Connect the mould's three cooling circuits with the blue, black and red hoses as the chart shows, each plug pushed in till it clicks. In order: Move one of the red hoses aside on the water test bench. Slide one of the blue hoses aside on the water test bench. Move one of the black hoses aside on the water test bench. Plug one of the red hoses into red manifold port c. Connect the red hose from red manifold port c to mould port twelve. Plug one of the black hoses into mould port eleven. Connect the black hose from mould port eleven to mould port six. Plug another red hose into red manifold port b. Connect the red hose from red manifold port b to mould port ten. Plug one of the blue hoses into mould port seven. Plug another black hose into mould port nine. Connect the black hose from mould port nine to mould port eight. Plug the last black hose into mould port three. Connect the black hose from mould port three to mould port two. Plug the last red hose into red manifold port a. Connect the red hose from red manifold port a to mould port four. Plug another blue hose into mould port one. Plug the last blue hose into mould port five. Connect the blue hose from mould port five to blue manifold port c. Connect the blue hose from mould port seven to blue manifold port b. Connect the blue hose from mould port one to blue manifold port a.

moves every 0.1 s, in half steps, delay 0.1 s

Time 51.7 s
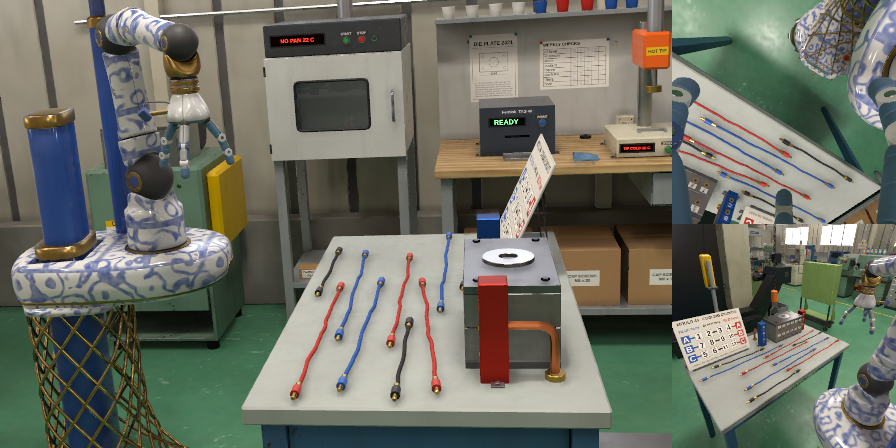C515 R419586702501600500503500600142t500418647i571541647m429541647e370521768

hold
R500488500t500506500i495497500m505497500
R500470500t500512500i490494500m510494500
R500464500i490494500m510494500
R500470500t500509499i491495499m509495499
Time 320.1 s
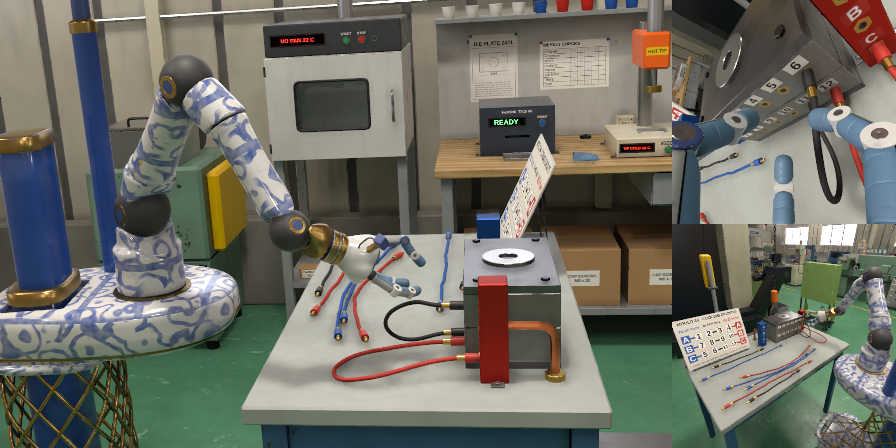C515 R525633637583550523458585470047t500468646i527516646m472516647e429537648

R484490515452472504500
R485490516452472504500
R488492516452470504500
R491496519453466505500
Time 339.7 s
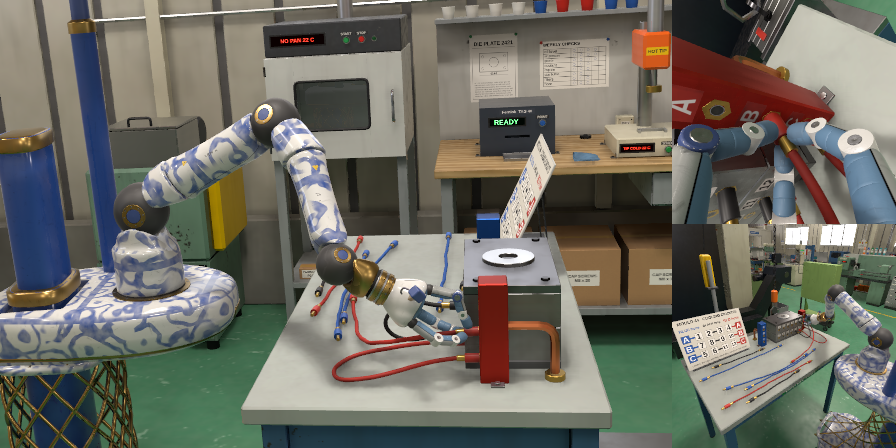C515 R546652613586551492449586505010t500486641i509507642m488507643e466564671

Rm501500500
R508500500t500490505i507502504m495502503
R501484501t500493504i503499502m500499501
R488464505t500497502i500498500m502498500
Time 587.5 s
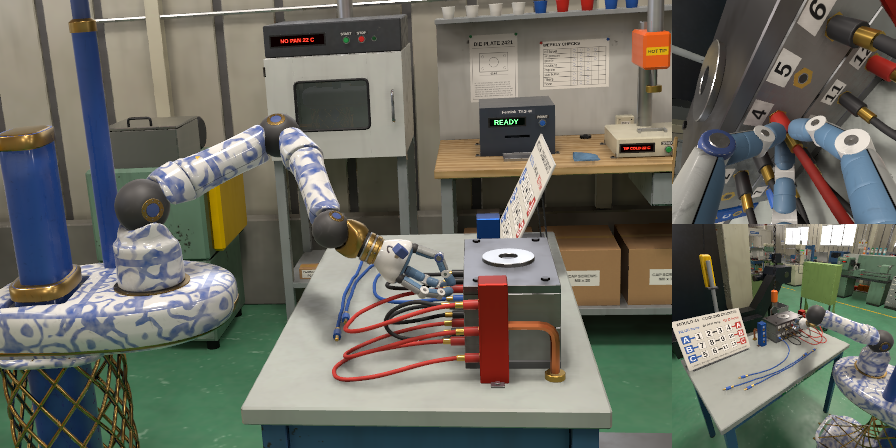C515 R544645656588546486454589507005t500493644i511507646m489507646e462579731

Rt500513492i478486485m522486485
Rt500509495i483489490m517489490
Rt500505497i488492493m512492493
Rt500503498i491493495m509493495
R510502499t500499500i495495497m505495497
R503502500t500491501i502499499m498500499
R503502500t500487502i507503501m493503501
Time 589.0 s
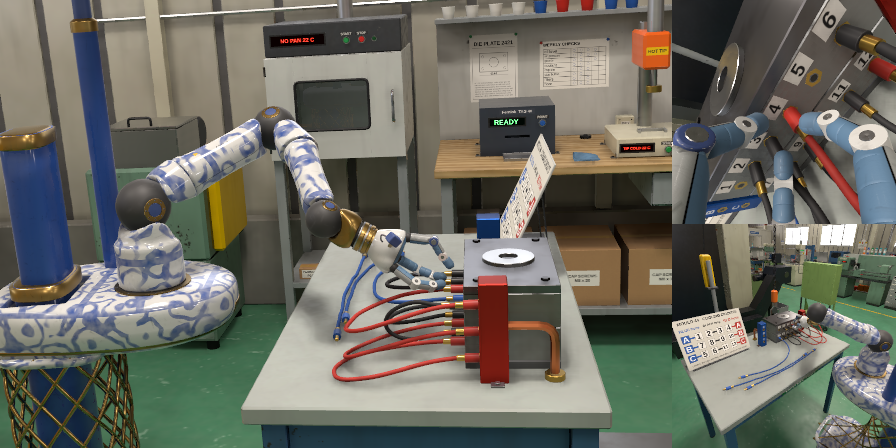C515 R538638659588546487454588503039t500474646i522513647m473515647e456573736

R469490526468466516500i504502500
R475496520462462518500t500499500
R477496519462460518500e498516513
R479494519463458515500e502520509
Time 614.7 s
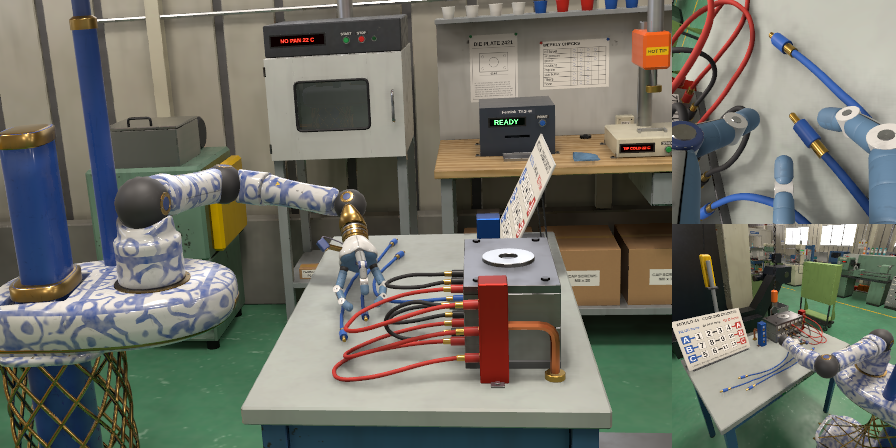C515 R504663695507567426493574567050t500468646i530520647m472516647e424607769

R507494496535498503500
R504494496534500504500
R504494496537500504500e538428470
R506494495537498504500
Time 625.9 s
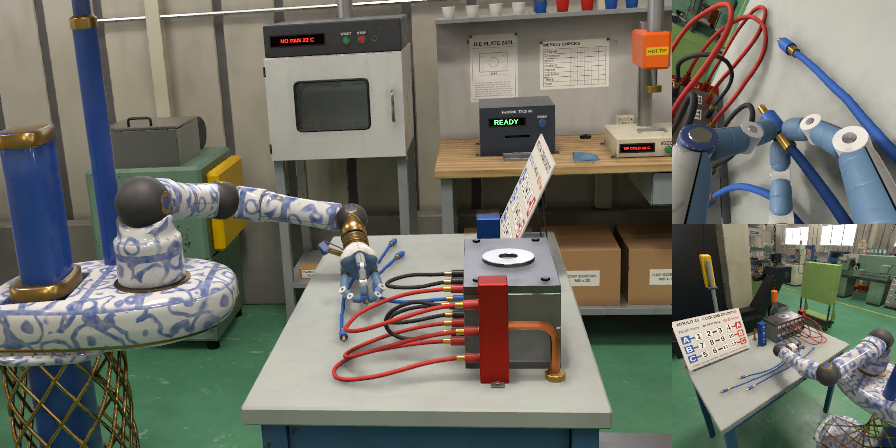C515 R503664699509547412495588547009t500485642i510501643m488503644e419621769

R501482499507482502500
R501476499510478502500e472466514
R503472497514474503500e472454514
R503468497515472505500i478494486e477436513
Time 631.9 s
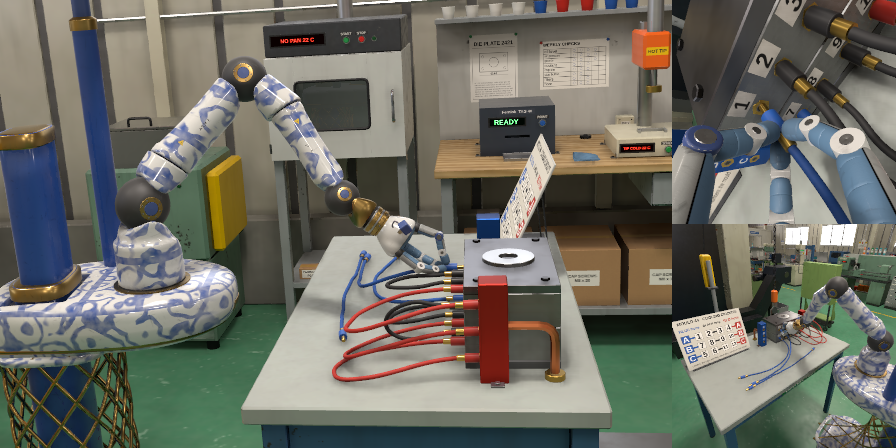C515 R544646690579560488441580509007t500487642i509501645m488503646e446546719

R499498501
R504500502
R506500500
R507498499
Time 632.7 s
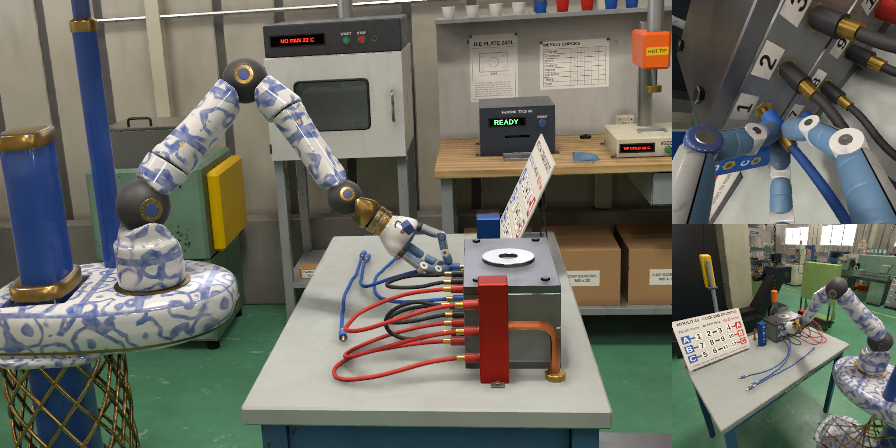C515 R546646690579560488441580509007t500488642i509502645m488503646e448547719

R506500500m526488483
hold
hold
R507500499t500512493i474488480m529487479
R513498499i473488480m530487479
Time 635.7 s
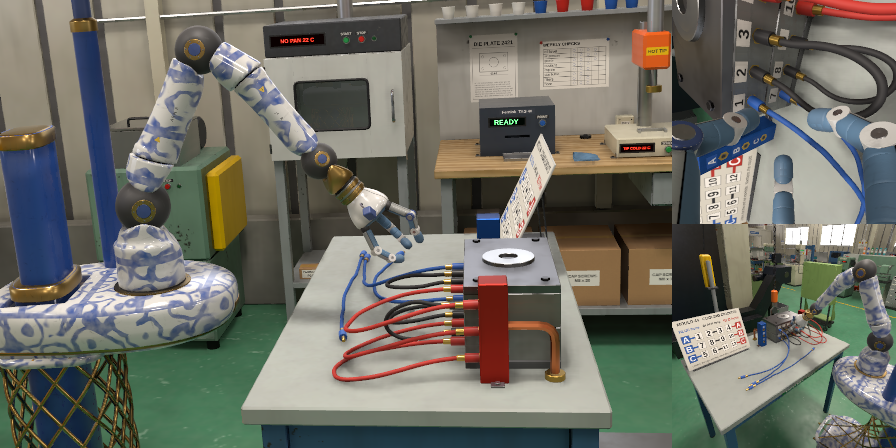C515 R524632685565576496435558549047t500469646i527515646m472515647e424526690

R432494467528540531500
R431498466521542532500
R438510470516544532500
R452526474511548533500e515504511
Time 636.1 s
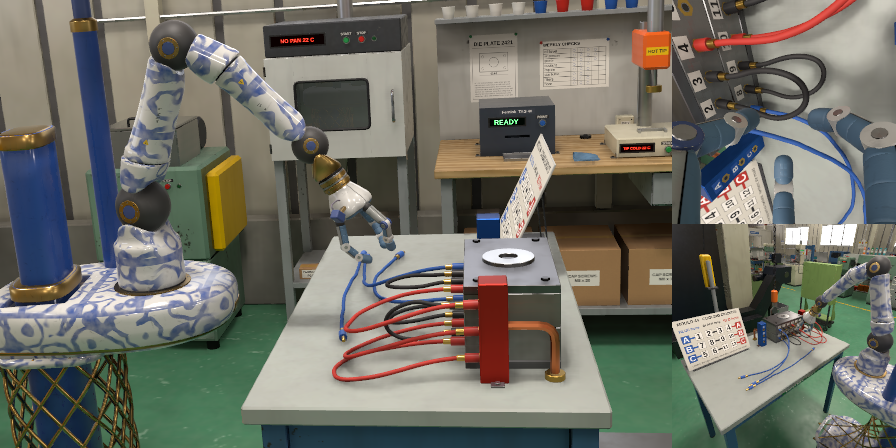C515 R509631678546589494444534576047t500468647i527516646m472516647e417524685

R465546480509550533500e543514512
R478562488504550531500
R486570491499548528500
R490572493496546525500
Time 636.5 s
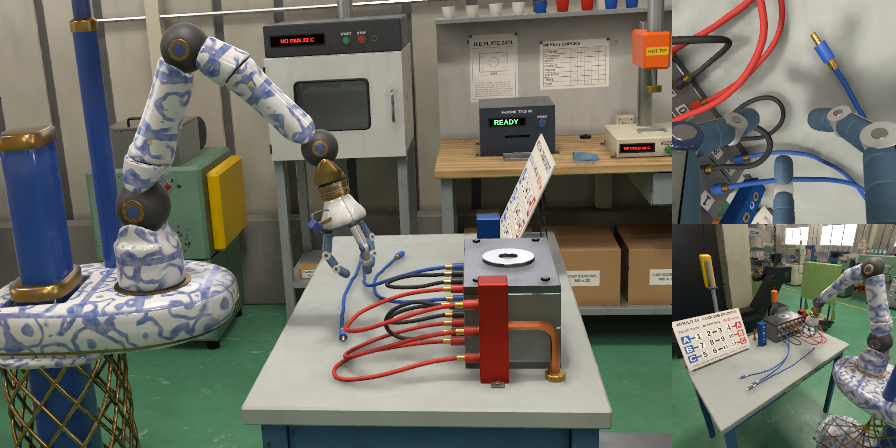C515 R502642674520597487470519593047t500468647i527516646m472516647e430529687

R492566494496540520500
R490560495498530515500
R490552495498518510500
R492540497
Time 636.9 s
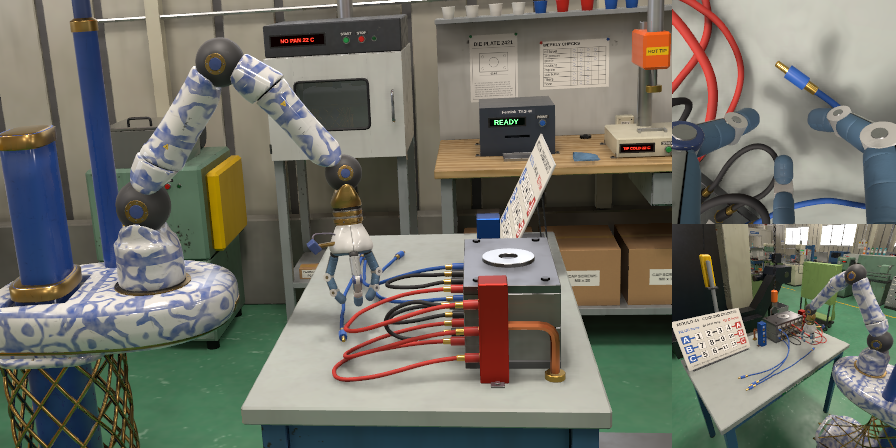C515 R499657672502598483493518598047t500468647i527516646m472516647e443537689

R496524498
R497510500500500500500
hold
hold
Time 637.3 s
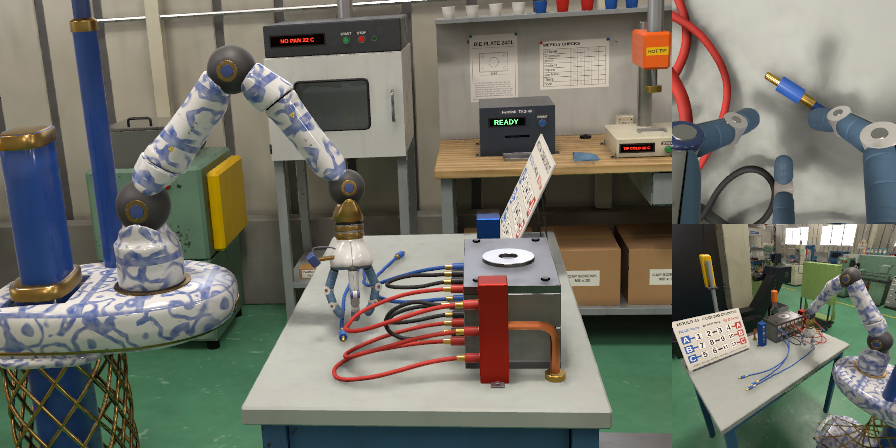C515 R498661672501598482495518598047t500468647i527516646m472516647e445538689

hold
R486506497
R473514495
R471522495
R473526495
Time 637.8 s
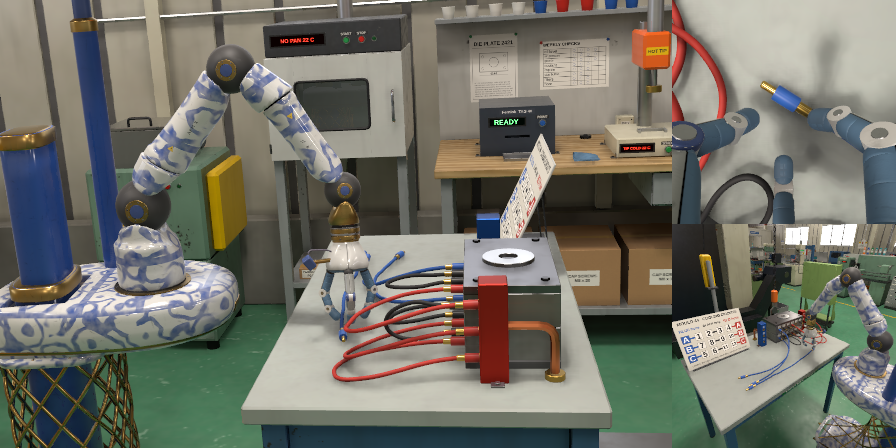C515 R495664671501598482495518598047t500468647i527516646m472516647e444538689

R483524496
R496516498501500499500
R500508500
hold
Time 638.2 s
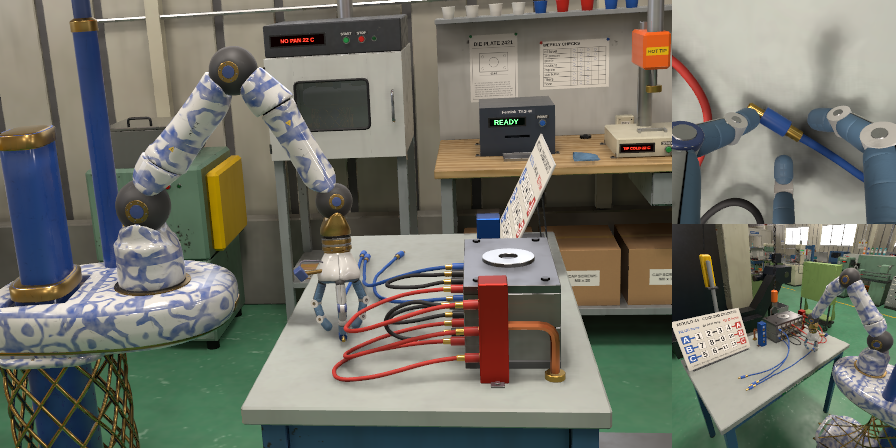C515 R492668671502598483494518598047t500468647i527516646m472516647e446539689

hold
hold
R500502500
R500508500
R501510499
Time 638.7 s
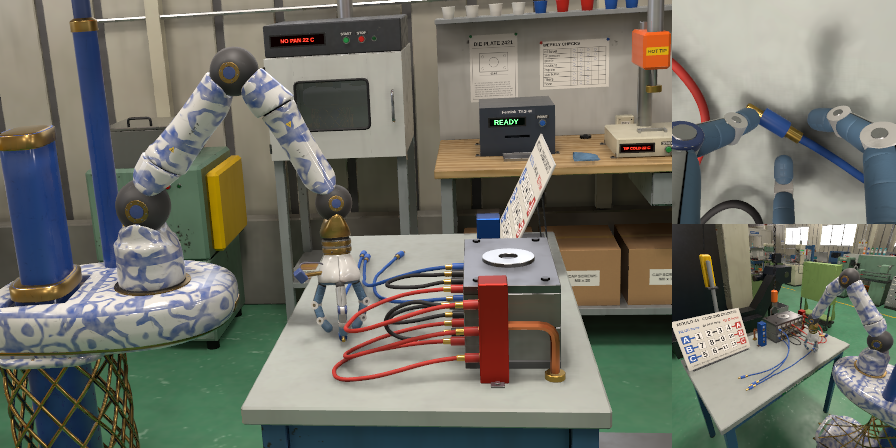C515 R492669671502598483494517598047t500468647i527516646m472516647e446540689

R501510499
R500508500
R499506501
hold
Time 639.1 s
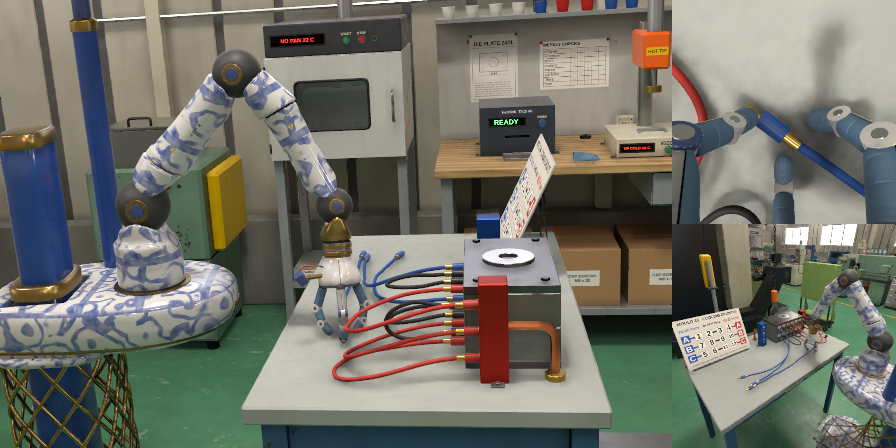C515 R492670670502598482495518598048t500467647i527515646m472515646e447540689

hold
Rt500502500i501501501
R500506500m500501501
hold
Rt500502500
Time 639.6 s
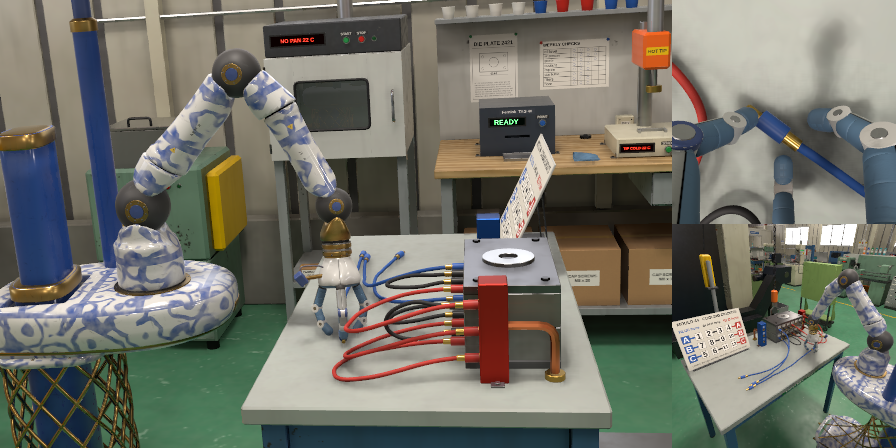C515 R492670670502598482495518598048t500467647i527516646m472515646e447540689

hold
hold
R499508501499500501500t500501500i496498500m505498500
R499508501496500501500i491495500m510495500
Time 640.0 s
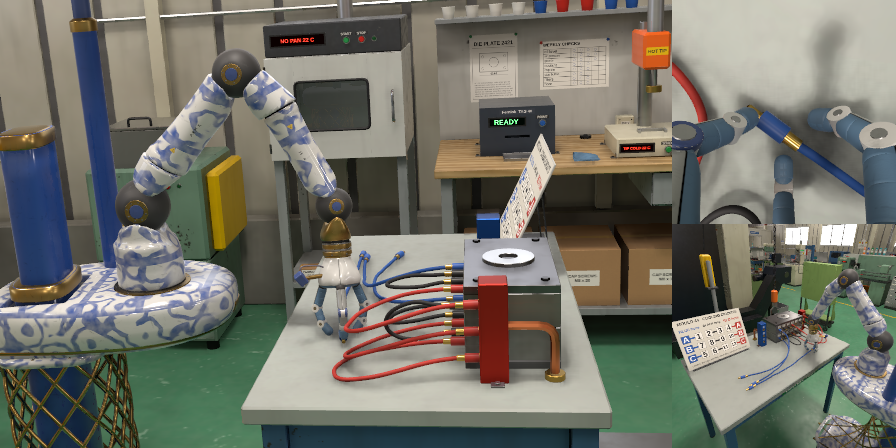C515 R492670670502598482495518598048t500467647i527516647m472516647e447540689

R499508501496500501500i490494500m511494500
R500506500496500501500t500501500i490494500m510495500
R500506500493500501500i490494500m510495500
Rt500502500i499500500m501500500
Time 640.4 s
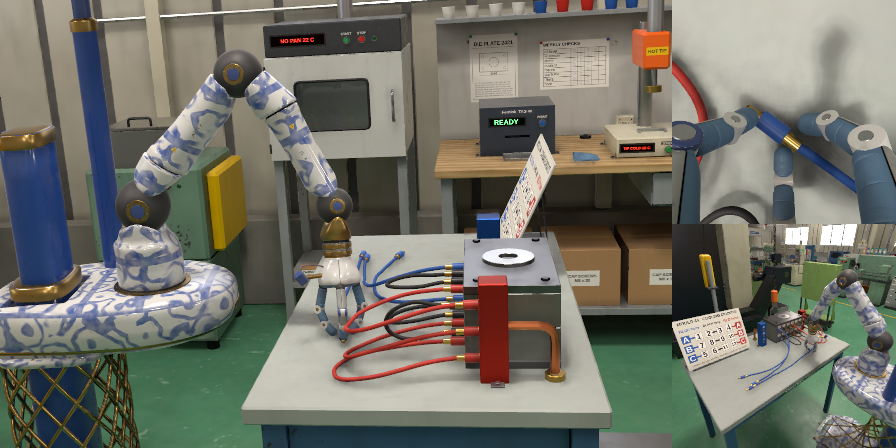C515 R492670670501598479495521598031t500467647i517509646m483509646e448541692

R500504503496498501500t500506498i498499498m502499498
R499504501494498500500t500509497i495498496m505498496
R500504503494500500500t500510497i493497496m506496496
R500502503494500500500t500509498i493496497m507496497
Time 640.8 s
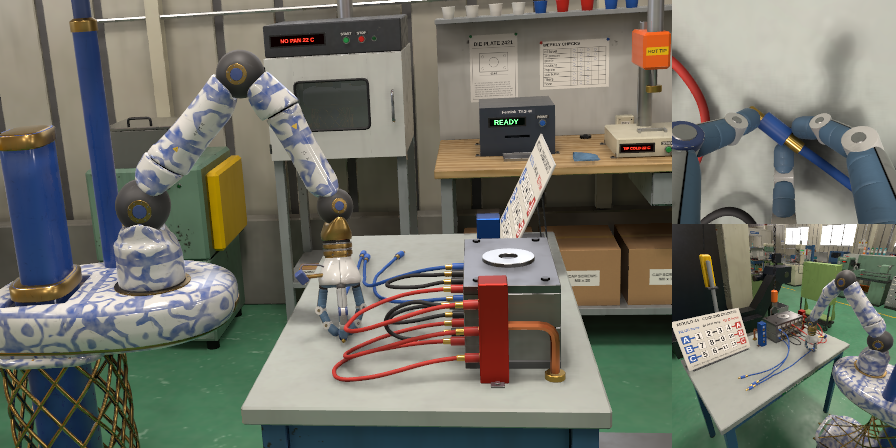C515 R492671671501597474494526596024t500470646i513508645m487508644e448541696

R500500503490500501500m506496497
R500500503484500501500
R501498504477500499500
R500498506470500497500
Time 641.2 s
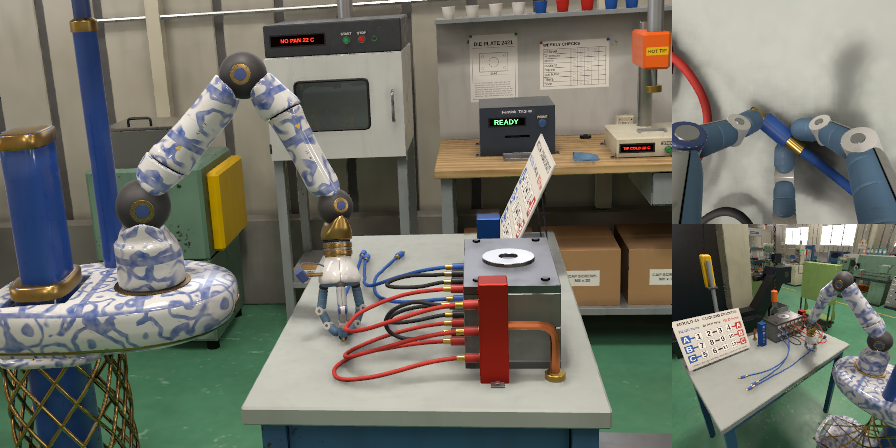C515 R492671671501594466494534594023t500471646i513508645m487508645e449543704

R500496506468500497500
R500496506465500497500
R500498506462500497500
R501498507462498497500
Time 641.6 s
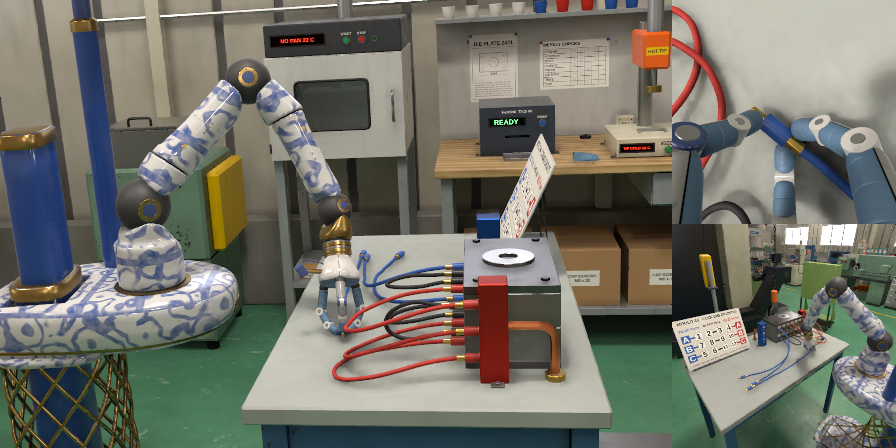C515 R492670671502583444495556583023t500471646i513508645m487508645e449551723

R503498506463498498500
R503500506463500498500t500506499i493496497m507497498
R500500506462500497500m508498497
R498500507462500497500t500503499
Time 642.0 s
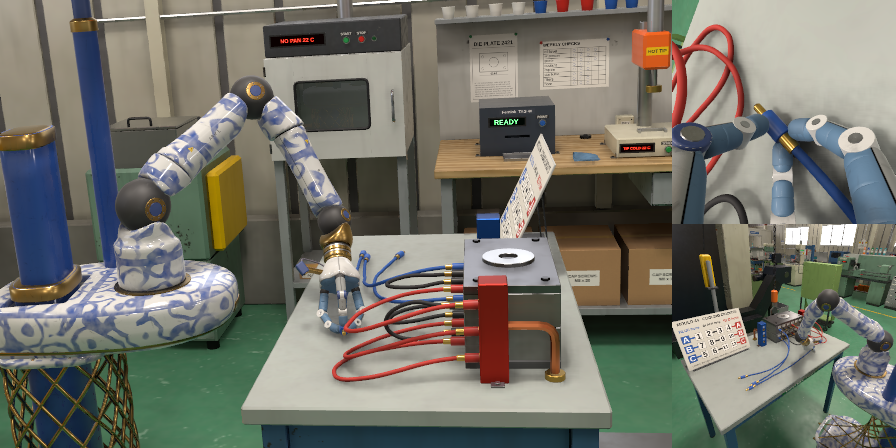C515 R492669672504565424496576565015t500478645i512506644m489505644e448563739

R500498506468500497500t500501499i492498496
R501498504475500499500
R501496501480500499500m508498496
R501498501486498499500t500501500i494498497m506498497
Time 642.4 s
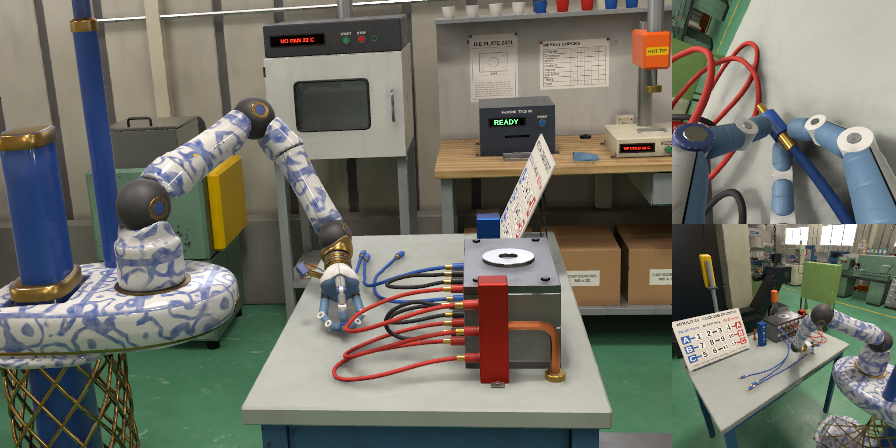C515 R492669673504546411497589546014t500480644i511505644m489505644e447573748

hold
hold
hold
R497498500t500506497i488494493m512495493
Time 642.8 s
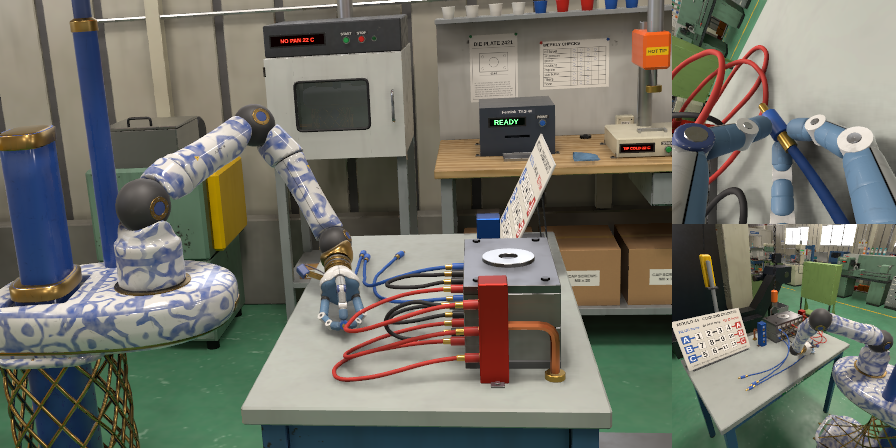C515 R492668673505542410497591542013t500480644i511505644m489504644e446575749

R497494500t500512494i481490487m519491487
R500490500i480490487m520491487e494496503
R500490500e494496503
R500486500i480492487e496490498
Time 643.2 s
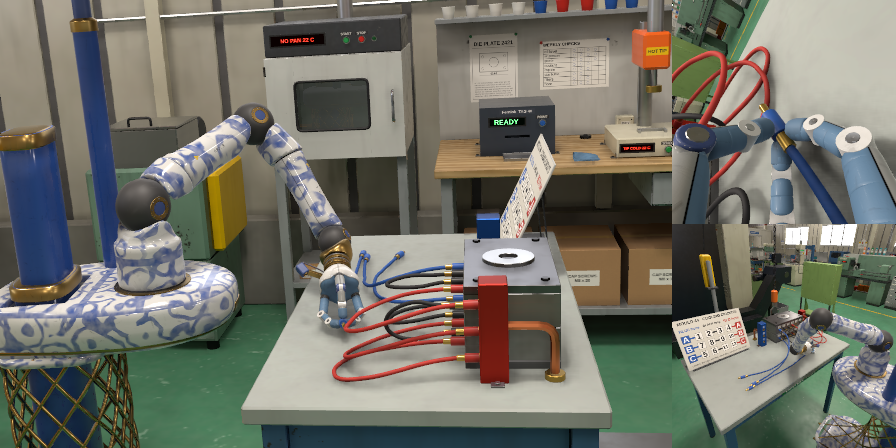C515 R492667673505542410497591542010t500482643i511503643m490503643e445574749

R501482499e496484496
R506478497e497484494
R510470496500502500500t500509496e498480491
R514458495
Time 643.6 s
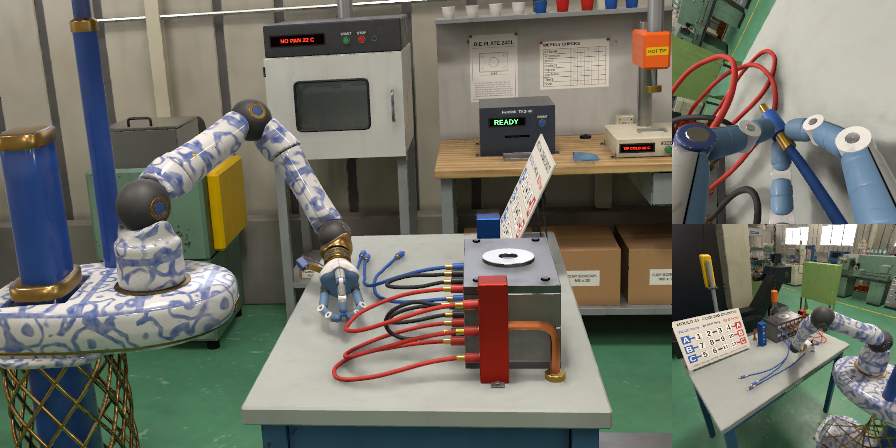C515 R492663673505542410497591542010t500482643i510504643m490503643e445570748

R520448492500500500500
R523434490503494500500
R526426490507490502500m520493488
R522434491513480502500
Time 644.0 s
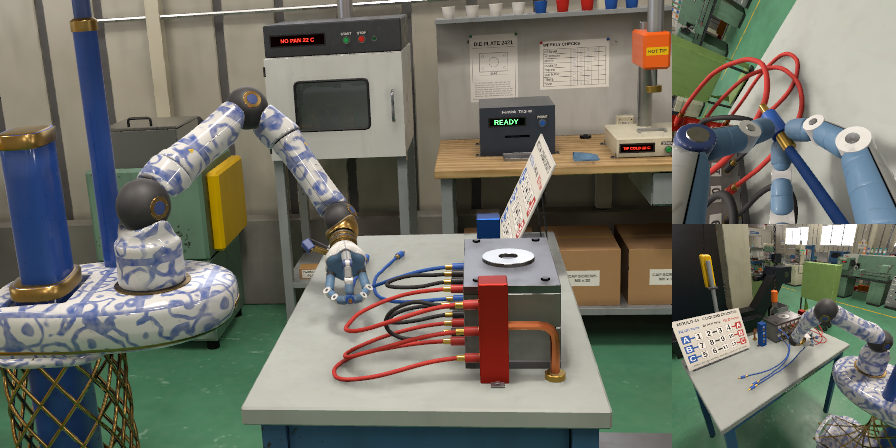C515 R497650671507544411496590544010t500483643i510504643m490503643e441559742

R516450491517472504500
R510462493520470504500i480493487m520493487
R509466492521470505500
R510468493521468508500
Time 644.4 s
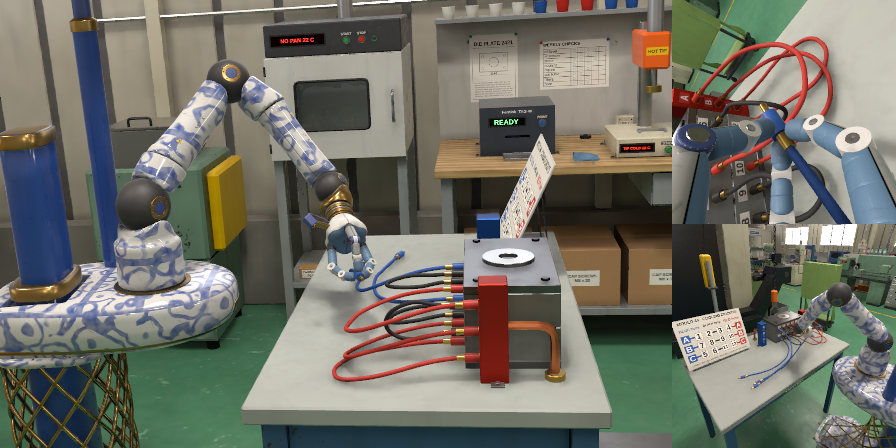C515 R501640670523556420484583554010t500483643i510504644m490503643e433543733

R509470492519468509500
R510472491519468509500
R512476489519468509500i480492487
R513484482518468511500
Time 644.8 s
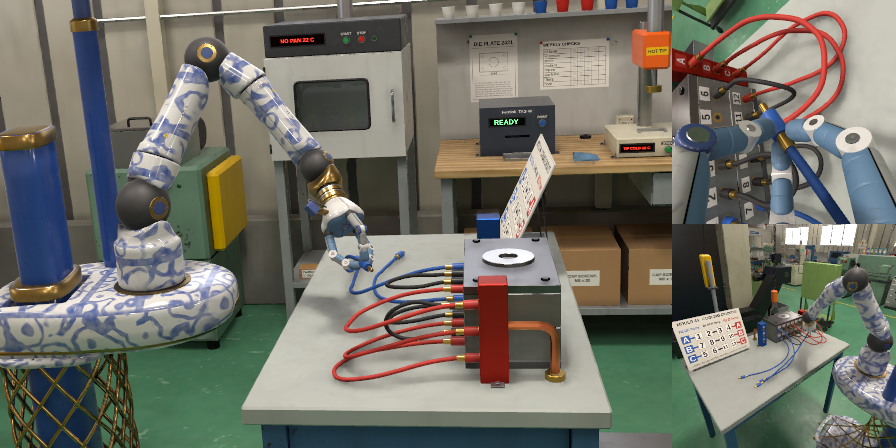C515 R504634668536569437464573559010t500483643i510504644m490503644e425531718

R517492477516468512500m521493486
R521496473515468511500
R522498471512466508500
R523498468510464507500
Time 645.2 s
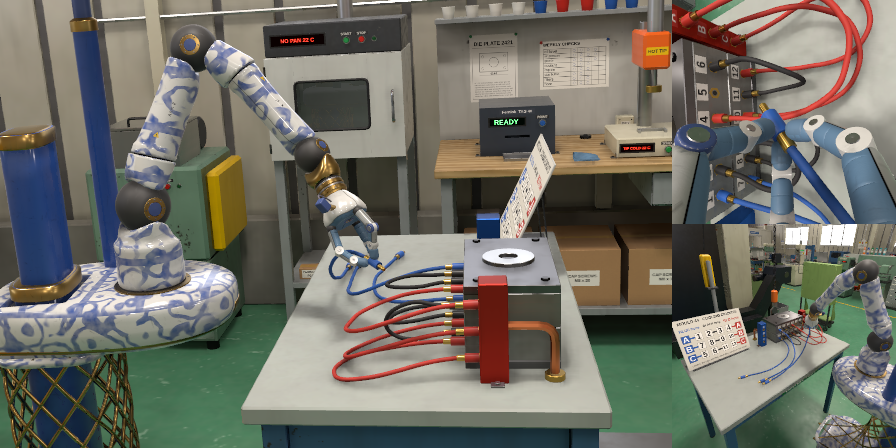C515 R508632664543578455445562555010t500483643i510504644m490503644e424527704

R523500468505462506500
R524500464504460504500i479493486
R524500467503462500500
R526500463500464492500
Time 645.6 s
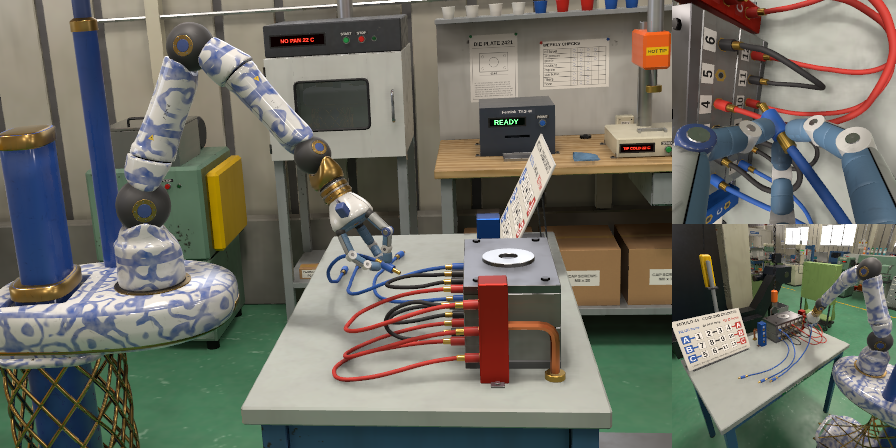C515 R514632657550581471429558539010t500483643i510504644m490503644e424526690

R528502463496468484500m521494486
R528506466492472477500t500508497
R527512473491478470500m522494486e539518510
R525520483493482466500e552526512
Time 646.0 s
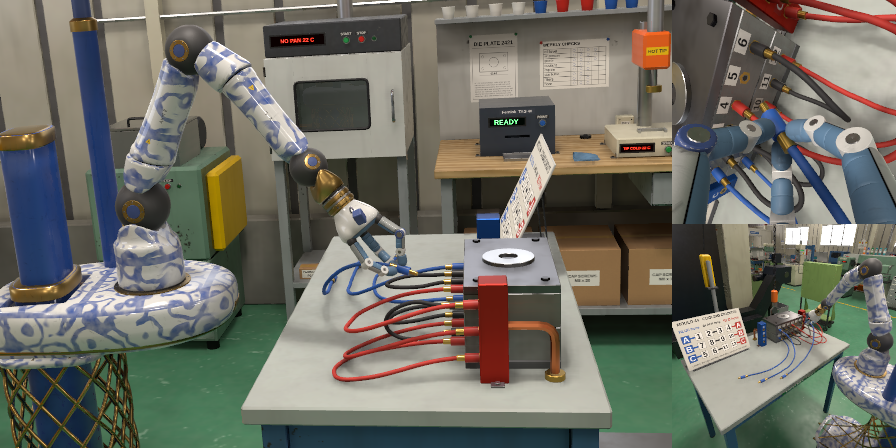C515 R521632649566572481430569520010t500483643i510505644m490504644e429529685

R522526485493486466500
R520530492493488466500
R519532497493490469500
R519534497495492474500
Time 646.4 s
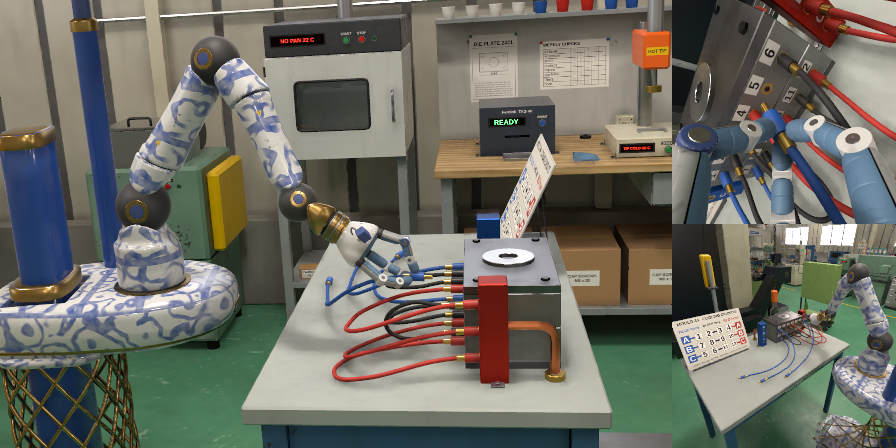C515 R526637647584552485449585509010t500483643i510505644m490504644e443537686

R521536497498494483500
R521534497499496490500
R519526497
R510514499t500512494i479489486m521490486
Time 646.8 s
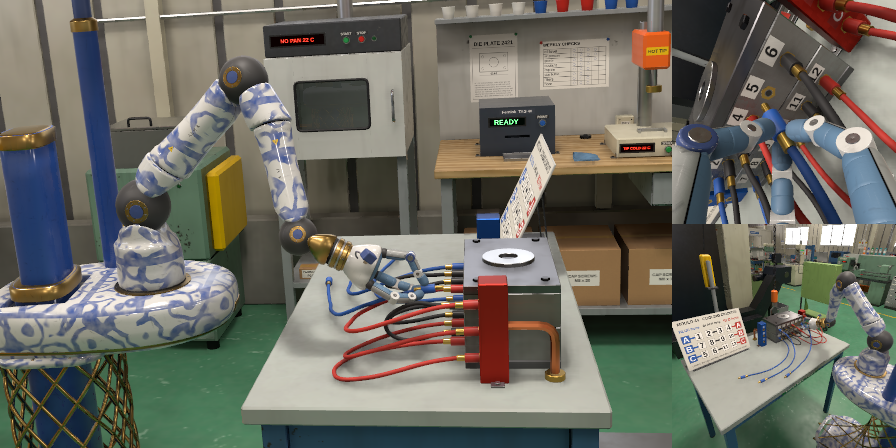C515 R531644646590542487458591506010t500483643i510505644m490504644e453546684

R504506502
hold
Rm522490486
hold
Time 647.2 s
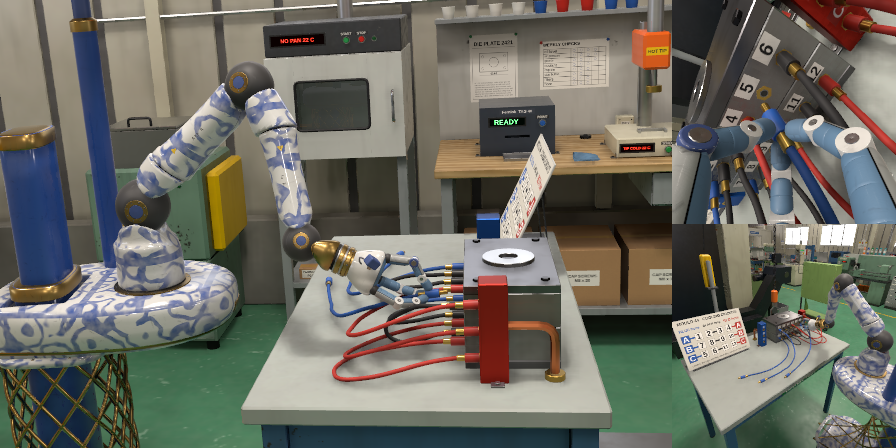C515 R531645646590542487458591506009t500483643i510504644m490503644e453546684

hold
R506500497500500503500
R511500498501498507500
R516502499502498509500
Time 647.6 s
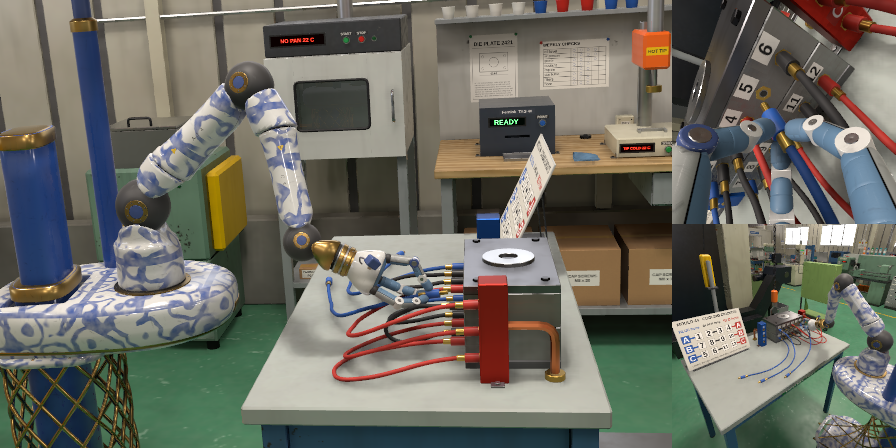C515 R532645646589544487457590506009t500483643i510504644m490503644e453546684

R517504498502498509500
R519502497501496510500
R519502497501496510500
R514502498501498507500
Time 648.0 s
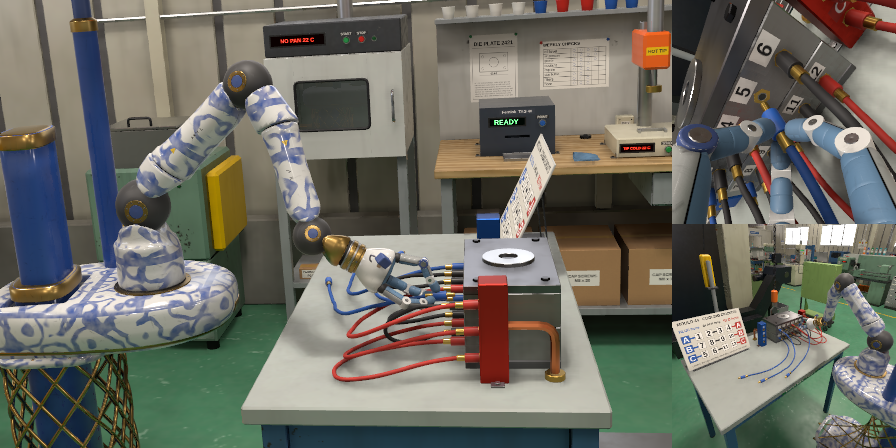C515 R536646646586550489450586506009t500483643i510504644m490503644e452546684

R511500498501498504500
R511500498
R511500498
R511500498
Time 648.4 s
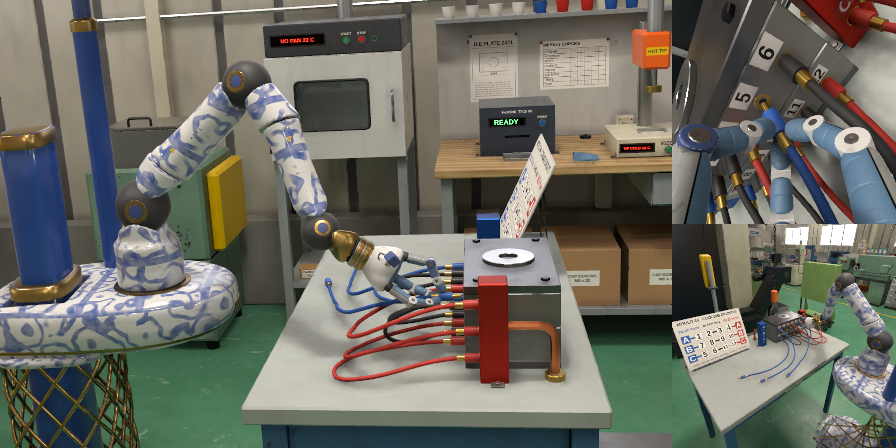C515 R538646645584553490448585506009t500483643i510504644m490503644e452546683

R514502498
R514502498
R516500496
R517500498500498500500
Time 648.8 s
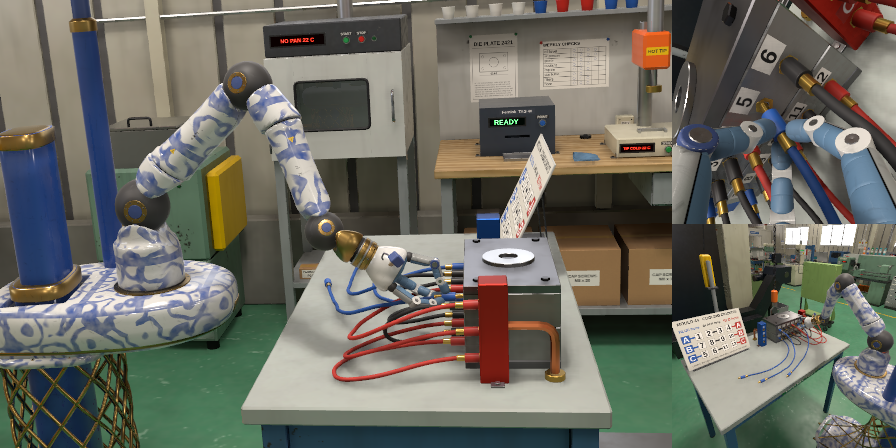C515 R539646645584553490447585506009t500484643i510505644m490504644e453546683

hold
R514500498
hold
hold
R514498498501496504500
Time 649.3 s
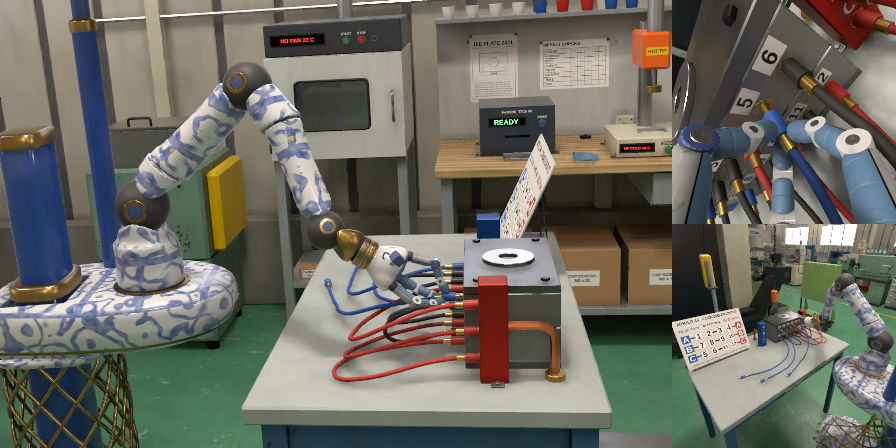C515 R539646645584554490447584506009t500485642i510506644m490505645e453546683

R513496496504494510500
R510494496504494510500
R510494496501496507500
R510496496
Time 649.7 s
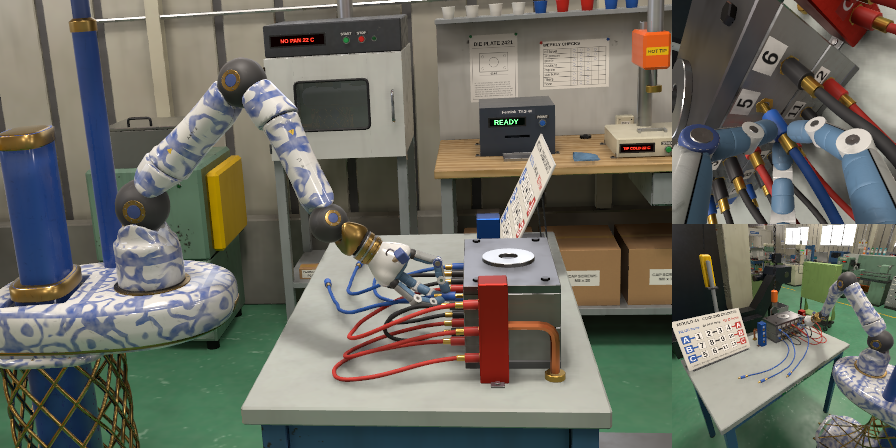C515 R539645645580560493440580506009t500485642i510506644m489505645e450544681

R511496498501498501500i479487486
R513498499500498500500
R513502499
R513504499i479487485
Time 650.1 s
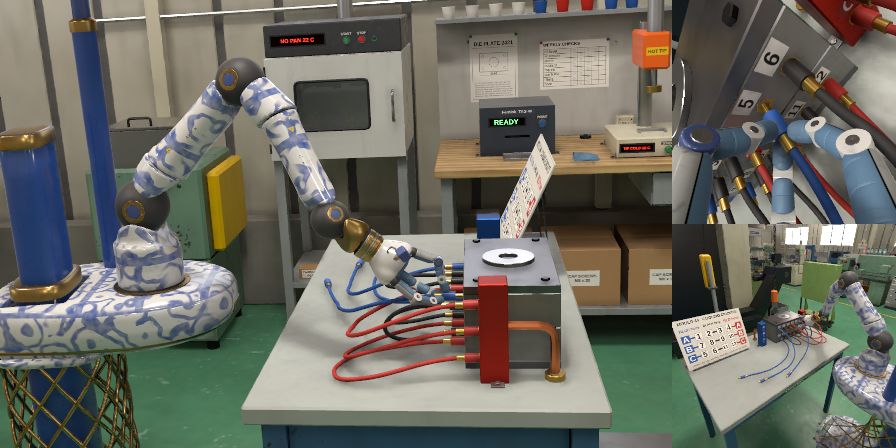C515 R539645645579561493440579505009t500486642i510507644m489505645e450544680

R513504496
R514502495
R514498492m523488484
R514498495
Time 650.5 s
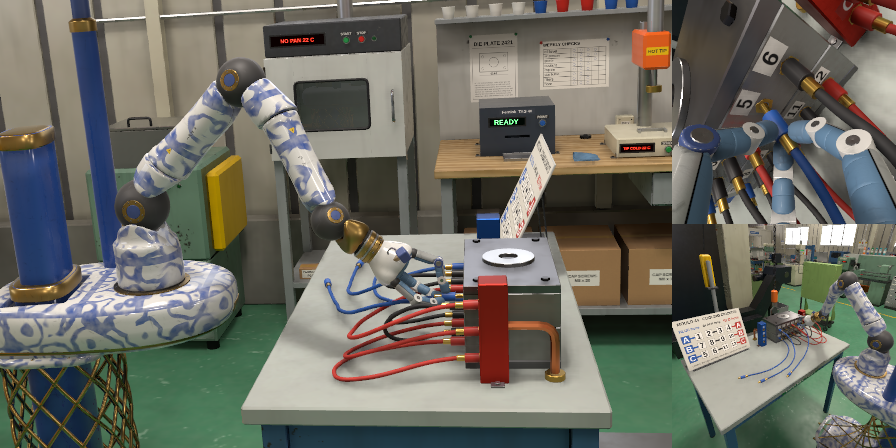C515 R539645644579561493440580505009t500486642i509507644m489506645e450544680

R517500498t500509496
hold
hold
Rt500509496
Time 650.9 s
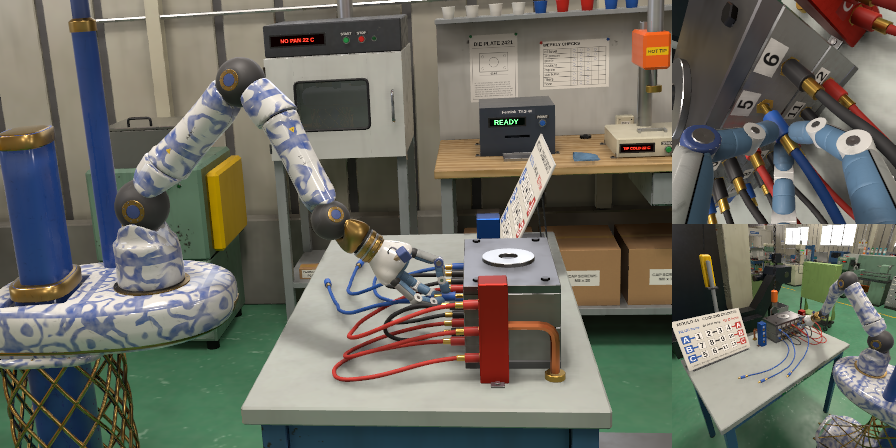C515 R539645645579561493440579505009t500487642i509508644m489506645e450544680

Ri479485485
R514500498
R504500499
R494502500
R494504500
